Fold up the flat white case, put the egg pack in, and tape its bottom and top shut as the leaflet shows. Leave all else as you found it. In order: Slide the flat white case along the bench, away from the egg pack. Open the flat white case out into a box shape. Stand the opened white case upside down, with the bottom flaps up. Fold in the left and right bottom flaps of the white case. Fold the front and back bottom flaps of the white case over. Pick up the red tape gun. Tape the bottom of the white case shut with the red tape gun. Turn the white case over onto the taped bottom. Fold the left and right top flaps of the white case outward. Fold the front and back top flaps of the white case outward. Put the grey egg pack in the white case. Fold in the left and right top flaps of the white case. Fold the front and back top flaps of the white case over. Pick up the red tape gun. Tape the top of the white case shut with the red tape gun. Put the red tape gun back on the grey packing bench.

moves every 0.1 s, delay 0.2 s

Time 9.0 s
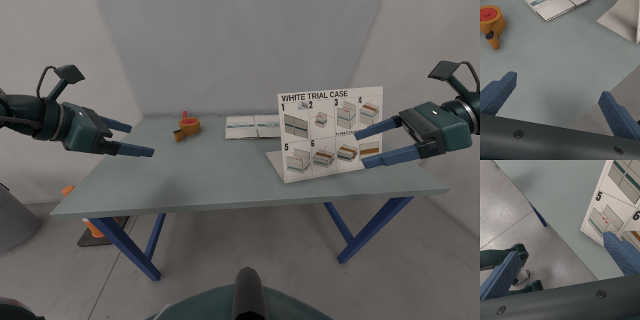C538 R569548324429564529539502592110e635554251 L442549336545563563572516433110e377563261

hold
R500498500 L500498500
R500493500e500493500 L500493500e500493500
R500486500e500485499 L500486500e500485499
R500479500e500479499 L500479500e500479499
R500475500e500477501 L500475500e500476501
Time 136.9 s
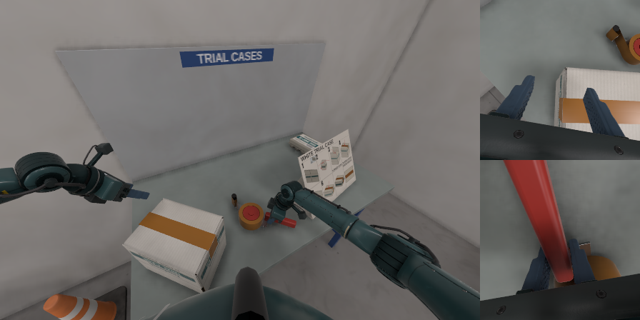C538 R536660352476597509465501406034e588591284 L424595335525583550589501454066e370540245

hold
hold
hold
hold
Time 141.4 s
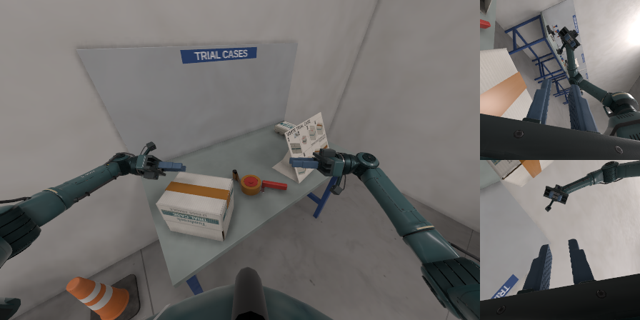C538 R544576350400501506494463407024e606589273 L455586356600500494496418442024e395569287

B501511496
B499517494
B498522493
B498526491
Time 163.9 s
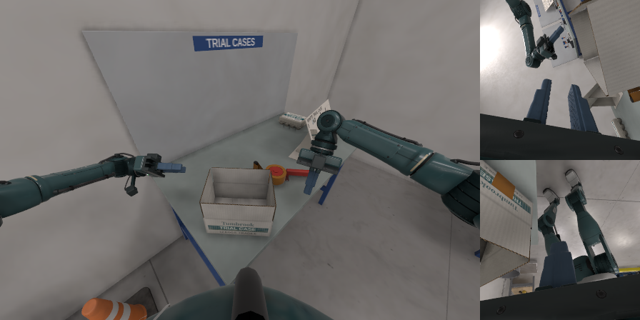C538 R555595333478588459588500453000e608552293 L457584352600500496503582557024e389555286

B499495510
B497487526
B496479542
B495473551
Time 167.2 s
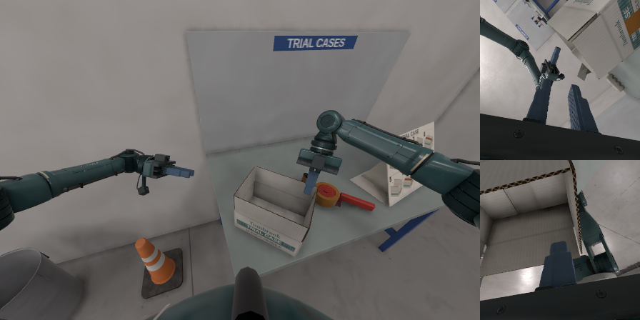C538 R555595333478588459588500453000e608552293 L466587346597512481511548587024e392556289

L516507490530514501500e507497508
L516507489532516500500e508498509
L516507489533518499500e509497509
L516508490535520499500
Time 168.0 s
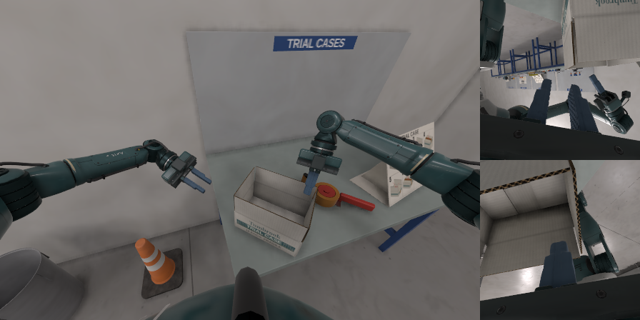C538 R555595333478588459588500453000e608552293 L480594337581541459557458571024e399554296

L512508494538530494500
L512507496538532494500
L512506498538533493500e512492510
L511506500537535493500
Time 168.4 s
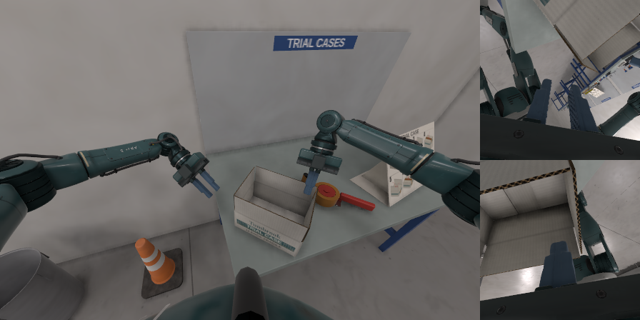C538 R555595333478588459588500453000e608552293 L485597335567560456569428507024e404552300

L510505502536537493500
L510503504535538494500
L511502505534540494500
L511500507533541495500
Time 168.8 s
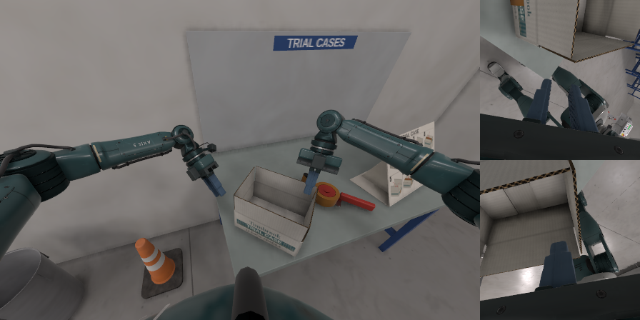C538 R555595333478588459588500453000e608552293 L490600336550578462545439435024e409549304

L511499508532541496500
L512497510531542497500
L512496510529542498500
L512494511527541499500
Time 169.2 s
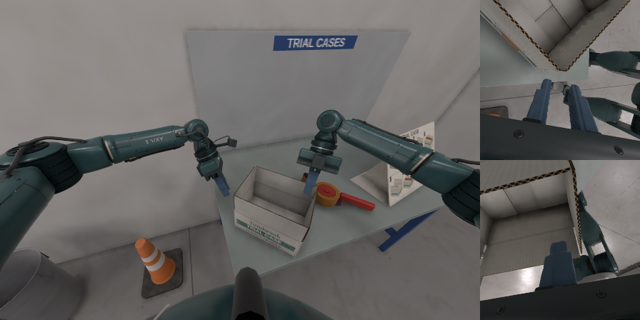C538 R555595333478588459588500453000e608552293 L495599339536590477490479403024e415546307

L513493511526540501500
L513491511525539502500
L514490511524538503500e511496504
L514489511522536504500e511495504
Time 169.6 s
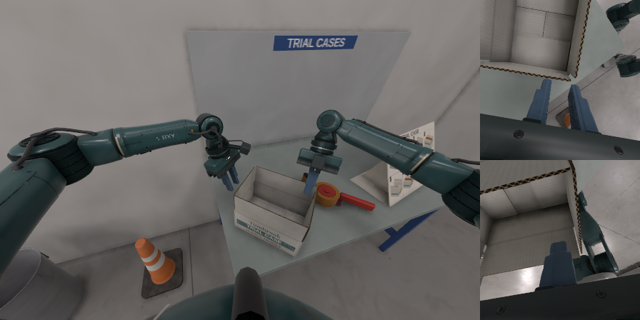C538 R555595333478588459588500453000e608552293 L500596344526596496435514425024e420543309

Re500502499 L514488510521534505500e511495504
L513487510520532506500e510496503
L514487508518530506500e510494503
L513488508517528506500e508495503
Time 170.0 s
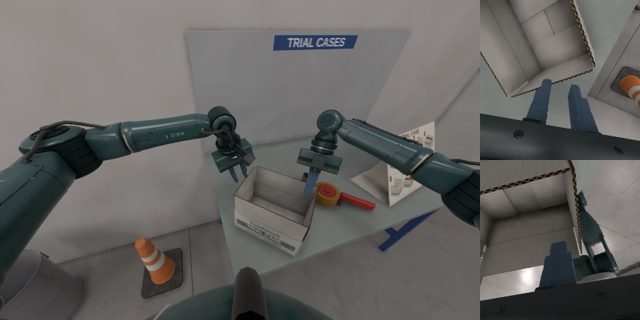C538 R555595333478588459588500453000e608553293 L506592348522596515407525474024e425542311

L512487507516526506500e507496502
L511487506515523506500e507496502
L511488505513520506500e507498502
L510489504511517506500e508498502
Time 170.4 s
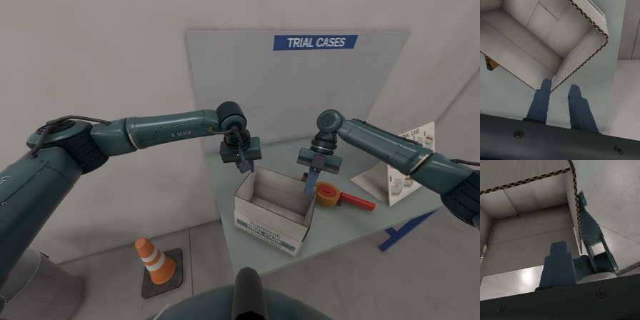C538 R555595333478588459588500453000e608553293 L511586351521593529403517517024e428539312

L508492503510515505500
L507492503509512504500
L505494502506509504500
L504495501504507503500e504501501
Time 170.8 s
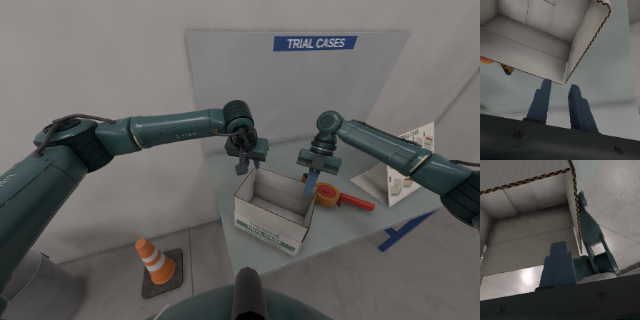C538 R555596333478588459588500453000e608553293 L515582353522590539409505541024e430538312

L503497501503505502500
hold
L500500500
hold
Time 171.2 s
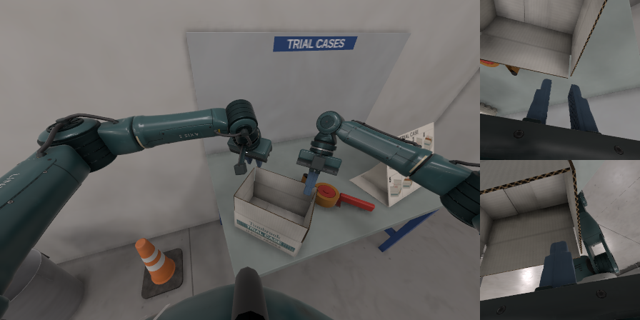C538 R555596333478588459588500453000e608553293 L516581353522588541412500548024e432539313

hold
L500514500500500500476
L499528500
L499535500
L500533500
L500521499
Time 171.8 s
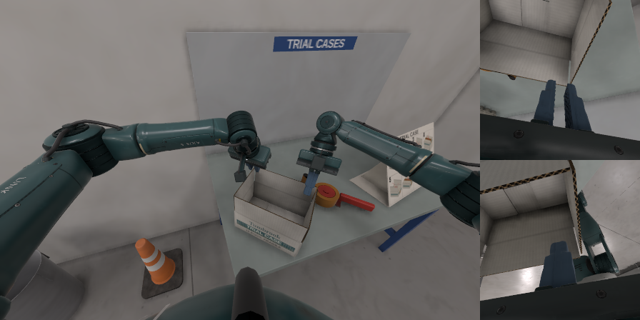C538 R555596333478588459588500453000e608553293 L516591353522588541412500548004e431543313

hold
hold
hold
R501511499 L499511501
R503523498 L498523502
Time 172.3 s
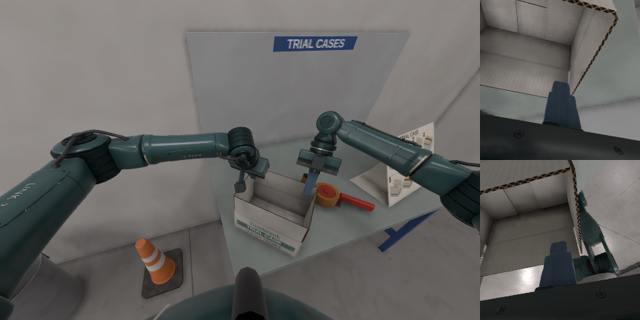C538 R555596333478588459588500453000e608553293 L516596353522588541412500548000e431546312

R503529497 L497528502
R505527497 L495526503
R513516493 L488516506
R521505489 L479505511
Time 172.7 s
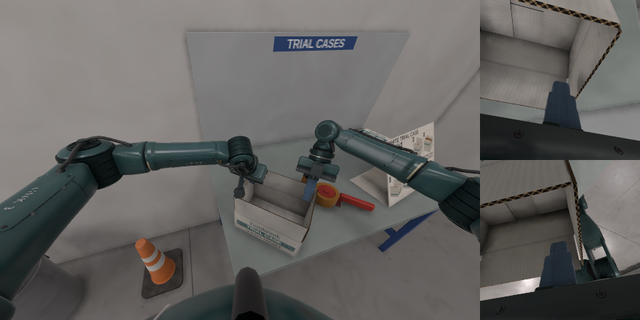C538 R556605332478588459588500453000e609558291 L515605354522588541412500547000e431551312

R525501486 L475501513
R525503486e518496485 L475504514
R526509486e517497484 L474510515
R525515486 L473515514
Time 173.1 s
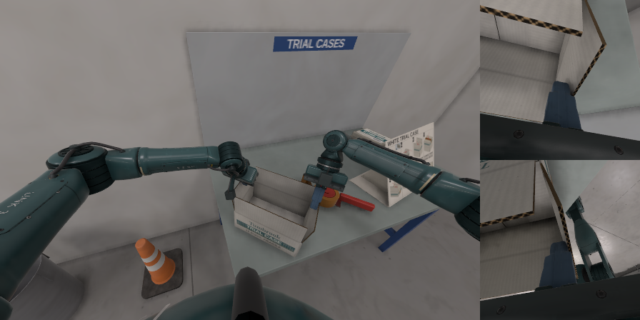C538 R565608328477588459588501453000e616557284 L507608358523588541412501548000e424552310

R523521487 L475521512
R519526489 L480527510
R514529493 L485530507
R508528496 L491528504
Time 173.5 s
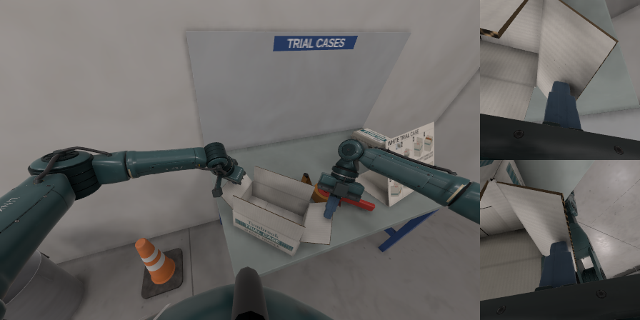C538 R574615322477588459588501453000e621559278 L497615364523588541412501548000e419555307

R504524498 L495524502
R501518499 L498518501
R500510500 L499510500
R499502500 L501502499
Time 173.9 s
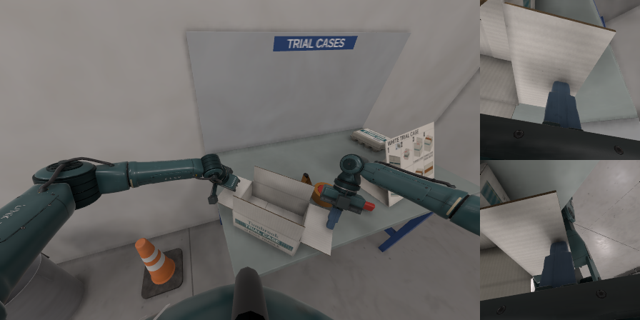C538 R577625321477588459588501453000e621562277 L495625365523588541412501548000e419559306

R490485505 L510487495
R479469512500500499500 L521471489
R472465518501500499500e488488519 L528465483499501500500
R472469520503500498500 L528469480497500501500
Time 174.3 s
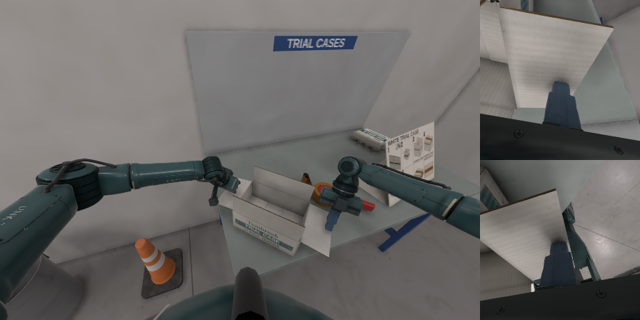C538 R574622322478588459588500452000e619561280 L497622364522588541412500547000e420557308

R472478527507500496500 L529478474493500504500
R470487534510500495500 L530485467489500506500
R469492537512500494500 L531491463487500506500
R469493537513500493500 L531492463487500506500
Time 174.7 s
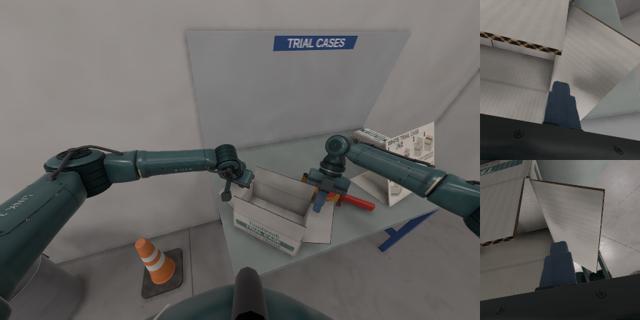C538 R562610333482592465588500452000e611557289 L509611354519592535412500548000e430552312

R470493538513500493500 L531493462487500507500
R473493538512500494500 L527492462488500507500
R490495535508500496500 L510495465493500504500
R507498533 L493498468
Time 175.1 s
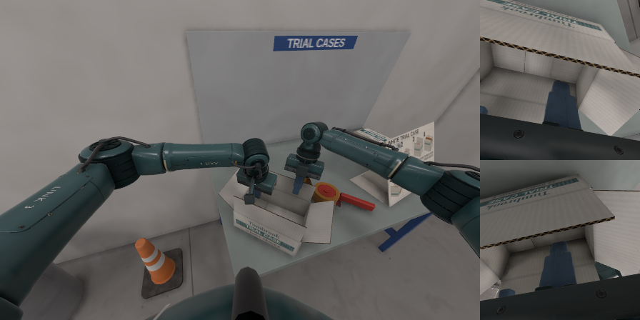C538 R549607349491598483588500452000e597554299 L523607337509598516412500548000e445549314

R515502529 L485502471
R515505527 L485505473499500500500
R515509524 L486509475
R514512521 L488513478
